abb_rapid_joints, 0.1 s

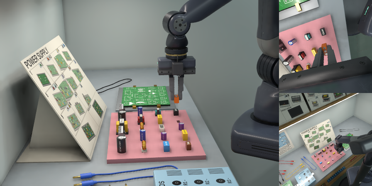R joints -44 16 104 0 59 101, 313 241 88, 0 0 -100, -84 -54 0, 13. Torso joints 455. Camera -205 1293 453, 50 -81 -29, -85 -52 -3
MoveAbsJ [-43.5,16.2,104.1,0.0,59.4,100.7], vmax, fine, tool0;
g_MoveTo 12.8;
Set_torso [454.7];

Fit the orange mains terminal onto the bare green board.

MoveAbsJ [-36.1,15.2,102.8,-0.2,61.8,93.4], vmax, fine, tool0;
g_MoveTo 0.2;
